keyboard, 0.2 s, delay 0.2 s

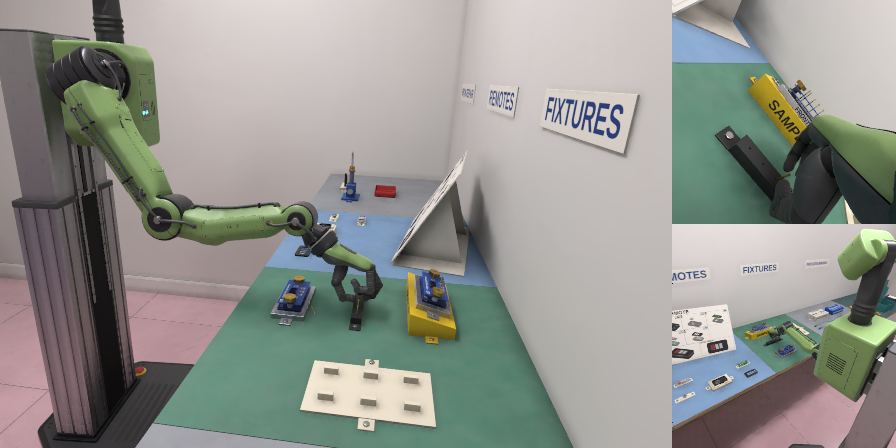R 69 455 845, 15 95 -27, 99 -15 2, 4, tips 18 33 106, 18 61 108, 7 43 75, -10 40 66. Base. Camera 475, 1 31 95, 100 -4 0

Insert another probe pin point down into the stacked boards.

> x4 thumb 1 5 -1 index 1 -5 0
